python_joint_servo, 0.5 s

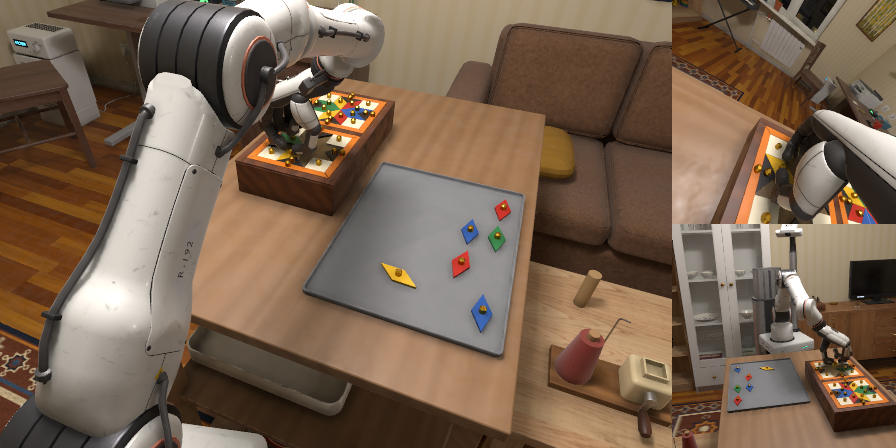R joints 14 38 69 15 81 -113, 739 -29 85, 0 -1 -100, 46 89 -1, 5, tips 24 48 155, 25 85 157, 9 62 103, -14 58 91, -30 56 83. Torso joints 342. Base. Camera -87 -218 578, 77 8 -63, 13 -99 3
arm.servo_j([0.239, 0.667, 1.200, 0.269, 1.406, -1.970])
arm.gripper.move(0.005)
arm.move_thumb(0.024, 0.048, 0.155)
arm.move_index(0.025, 0.085, 0.157)
arm.move_middle(0.009, 0.062, 0.103)
arm.move_ring(-0.014, 0.058, 0.091)
arm.move_little(-0.030, 0.056, 0.083)
torso.move(0.342)
base.move(0.000, 0.000, 0.000)

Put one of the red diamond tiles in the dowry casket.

arm.servo_j([0.242, 0.660, 1.189, 0.257, 1.427, -1.968])
arm.move_index(0.025, 0.086, 0.157)
arm.move_middle(0.009, 0.062, 0.105)
arm.move_ring(-0.014, 0.057, 0.094)
arm.move_little(-0.030, 0.056, 0.084)
